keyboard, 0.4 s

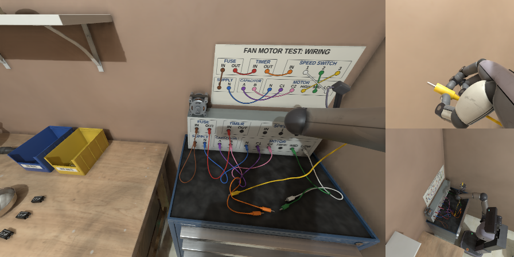R 468 197 293, 88 -12 46, 48 21 -85, 2, tips 15 28 90, 16 48 91, 5 38 53, -8 36 47. Base. Head 6 38. Camera 1530, 0 61 79, 100 0 0

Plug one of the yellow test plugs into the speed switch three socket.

> d47 r3 w9 k4 e2 x2
